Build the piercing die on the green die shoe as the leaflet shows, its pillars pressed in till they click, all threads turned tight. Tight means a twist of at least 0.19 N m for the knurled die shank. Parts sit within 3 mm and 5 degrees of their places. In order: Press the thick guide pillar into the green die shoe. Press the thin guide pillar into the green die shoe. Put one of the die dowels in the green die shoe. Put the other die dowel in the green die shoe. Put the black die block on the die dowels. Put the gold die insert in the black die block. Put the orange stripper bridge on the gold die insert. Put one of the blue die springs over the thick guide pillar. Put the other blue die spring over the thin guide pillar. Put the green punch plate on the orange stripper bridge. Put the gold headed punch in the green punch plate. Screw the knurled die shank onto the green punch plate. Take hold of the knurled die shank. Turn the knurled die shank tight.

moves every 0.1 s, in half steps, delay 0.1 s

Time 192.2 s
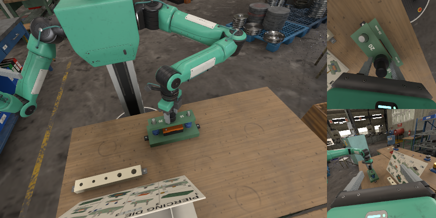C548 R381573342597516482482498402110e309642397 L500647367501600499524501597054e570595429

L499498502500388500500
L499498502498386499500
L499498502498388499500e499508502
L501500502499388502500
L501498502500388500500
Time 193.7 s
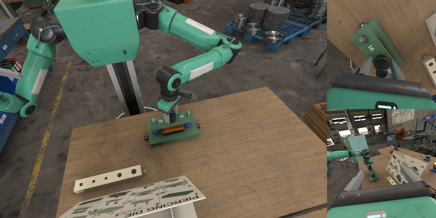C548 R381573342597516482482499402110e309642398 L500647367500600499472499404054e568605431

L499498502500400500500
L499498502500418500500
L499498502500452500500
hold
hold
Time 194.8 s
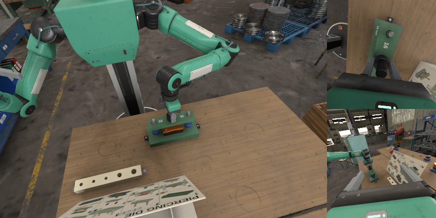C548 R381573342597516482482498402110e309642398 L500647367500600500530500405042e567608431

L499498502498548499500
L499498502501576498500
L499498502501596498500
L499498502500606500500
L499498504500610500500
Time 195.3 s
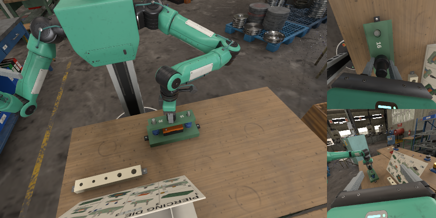C548 R381573342597516482482499402110e309642398 L500647367501600499471500404042e567606430

L499498504500612500500e505482497
L499498504500610500500
L499498504500610500500
L501498504500610500500
L501498504502612501500
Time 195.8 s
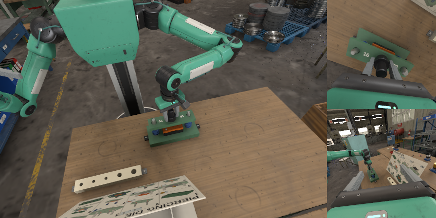C548 R381573342597516482482499402110e309642398 L500647367500600499401500484042e569602430

L501498504502612501500
L501498504500610500500e502482494
L501498504500610500500
L501498504501610498500
L501498504501610498500
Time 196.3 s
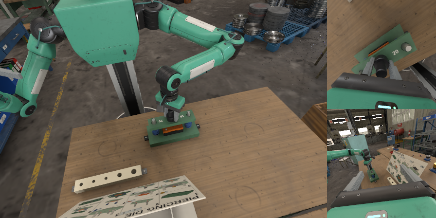C548 R381573342597516482482498402110e309642397 L500647367500600499427501568042e570598429

L501498502500610500500
L501498502500610500500
L501498502500610500500
L501498502501610498500
L501498502501612498500e503484497
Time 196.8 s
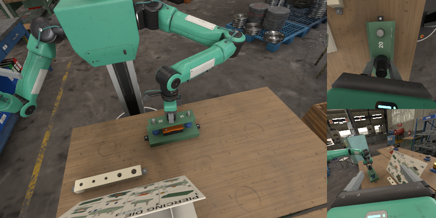C548 R381573342597516482482498402110e309642397 L500647367500600499529501596042e570595429

L501498502500610500500
L501498502500610500500
L501498502500612500500
L501498502500604500500
L501498502501588498500
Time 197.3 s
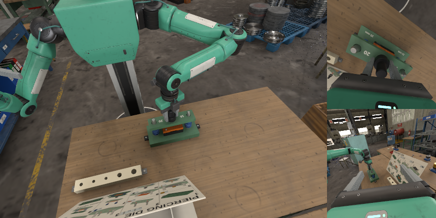C548 R381573342597516482482499402110e309642398 L500647367500600499593500536042e571593429

L501498502501570498500
L501498502500552500500
L501498502500536500500
L501498502501526498500
L499498502500516500500
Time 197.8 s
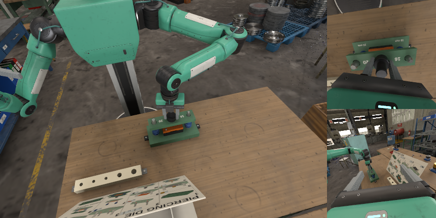C548 R381573342597516482482499402110e309642398 L500647367500600499599500487042e571592429

L499498502500508500500
hold
hold
L501498502500502500538
hold
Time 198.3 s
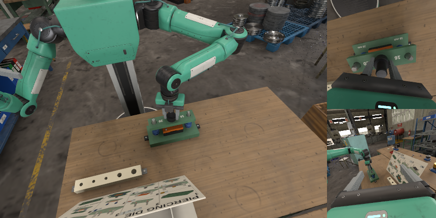C548 R381573342597516482482499402110e309642398 L500647367500600499598500482058e571592429

hold
hold
L499496502
L499484502
L499468502e500480494
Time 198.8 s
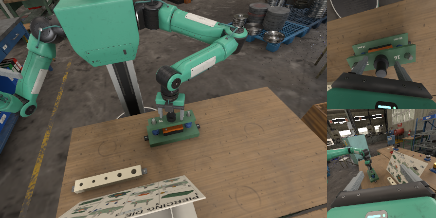C548 R381573342597516482482499402110e309642398 L500646367500600499598500482080e571591429

L499446502
L501430502500498500500
L508430502502490499500
L516440501504480499500
L525458499506472500500
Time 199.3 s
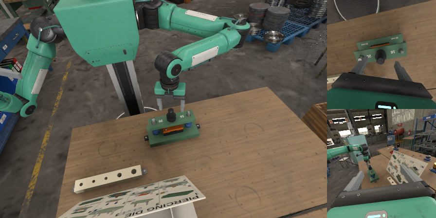C548 R381573342597516482482498402110e309642398 L502630367501600501599500489080e571584428

L530474498506468500500
L532484499506466500500
L530486498506464500500
L530486498508464500500
L530488498508464502500
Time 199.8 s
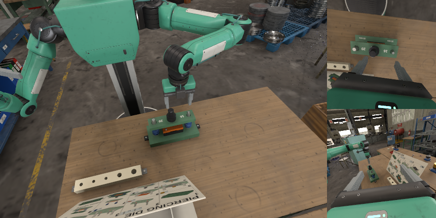C548 R381573342597516482482499402110e309642398 L510625366498600508597500524080e573582430

L530488498508464502500
L530488498506464502500
L530488498506464502500
L530488498505466504500
L526494497505470504500
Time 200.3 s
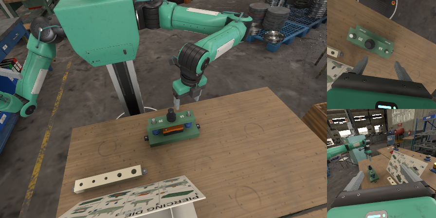C548 R381573342597516482482498402110e309642398 L518622365492599512584500554080e575581434

L519500497505474504500
L513508499504482501500
L508512500502488501500
L503510503
hold
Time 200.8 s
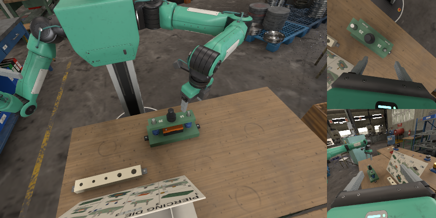C548 R382573342597516482482499402110e309642398 L521625364489598514577499564080e575582436

hold
L499498502
hold
hold
hold
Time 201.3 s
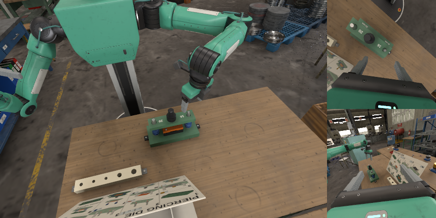C548 R382573342597516482482498402110e309642398 L521625364489598514577499564080e575582436

hold
hold
hold
hold
hold
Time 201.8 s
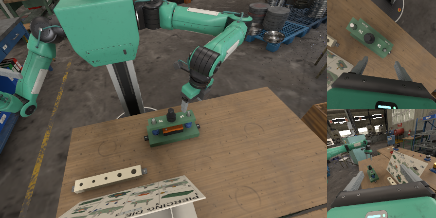C548 R382573342597516482482498402110e309642398 L521625364489598514577499564080e575582436

done
